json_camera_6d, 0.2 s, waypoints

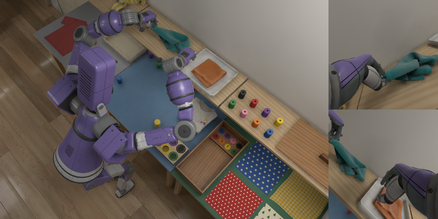R 114 -253 1358, 18 19 97, 52 -85 7, 30, tips 15 24 125, 21 69 125, 4 70 125, -12 70 122. L -64 -463 1484, 16 29 94, -66 74 -12, 1, tips 16 -42 122, 20 -59 125, 4 -57 124, -12 -54 122. Base. Camera 2353, 1 -47 -88
{"right": {"position": [0.114, -0.253, 1.358], "rotation": [-0.836, -0.488, 0.252, 0.519, -0.852, 0.070], "gripper": 0.030, "thumb": [0.015, 0.024, 0.125], "index": [0.021, 0.069, 0.125], "middle": [0.004, 0.070, 0.125], "ring": [-0.012, 0.070, 0.122]}, "left": {"position": [-0.064, -0.463, 1.484], "rotation": [0.733, 0.607, -0.307, -0.662, 0.740, -0.116], "gripper": 0.001, "thumb": [0.016, -0.042, 0.122], "index": [0.020, -0.059, 0.125], "middle": [0.004, -0.057, 0.124], "ring": [-0.012, -0.054, 0.122]}, "base": [0.000, 0.000, 0.000]}

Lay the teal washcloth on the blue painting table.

{"right": {"position": [0.114, -0.252, 1.358], "rotation": [-0.835, -0.488, 0.252, 0.519, -0.852, 0.070], "gripper": 0.031, "thumb": [0.015, 0.024, 0.125], "index": [0.021, 0.070, 0.125], "middle": [0.004, 0.070, 0.125], "ring": [-0.012, 0.070, 0.122]}, "left": {"position": [-0.075, -0.474, 1.473], "rotation": [0.699, 0.638, -0.324, -0.689, 0.722, -0.064], "gripper": 0.000, "thumb": [0.017, -0.051, 0.119], "index": [0.020, -0.050, 0.122], "middle": [0.004, -0.055, 0.123], "ring": [-0.012, -0.054, 0.122]}, "base": [0.000, 0.000, 0.000]}
